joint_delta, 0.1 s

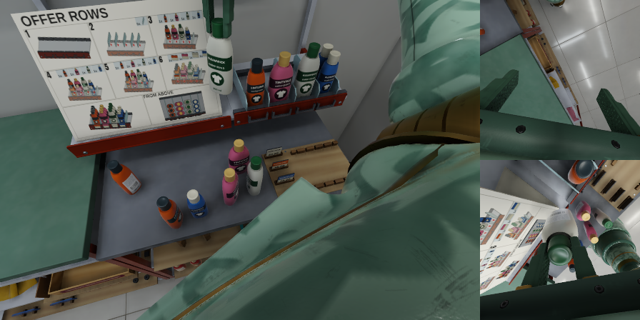R joints 118 55 -100 91 -115 119 63, 478 -326 1235, 2 4 -100, -92 -39 -4, 29. L joints 168 67 -131 108 -113 142 -173, 325 379 1350, 1 0 -100, -43 90 0, 110. Torso joints 430. Base. Head -41 56. Camera 91 -46 1455, 42 -36 -83, -66 -75 0

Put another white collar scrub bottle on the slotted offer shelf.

R543527466432484508303471 B500500500
